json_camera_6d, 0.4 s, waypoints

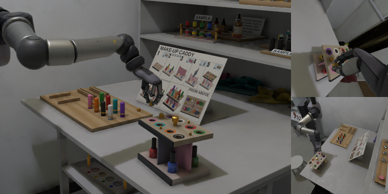R 19 11 1220, -2 95 30, 90 15 -41, 9, tips 12 29 104, 20 50 105, 5 51 105, -9 36 47. Base. Camera 1327, 2 -96 -30
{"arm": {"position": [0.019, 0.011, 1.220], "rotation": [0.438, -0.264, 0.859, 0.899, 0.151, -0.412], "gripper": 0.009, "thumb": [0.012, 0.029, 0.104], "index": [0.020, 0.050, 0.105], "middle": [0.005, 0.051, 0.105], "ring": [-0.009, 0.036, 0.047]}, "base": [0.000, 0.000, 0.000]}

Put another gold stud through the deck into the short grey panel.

{"arm": {"position": [0.047, 0.048, 1.127], "rotation": [0.640, -0.215, 0.738, 0.768, 0.207, -0.606], "gripper": 0.000, "thumb": [0.013, 0.039, 0.101], "index": [0.019, 0.044, 0.103], "middle": [0.006, 0.047, 0.104], "ring": [-0.009, 0.037, 0.047]}, "base": [0.000, 0.000, 0.000]}
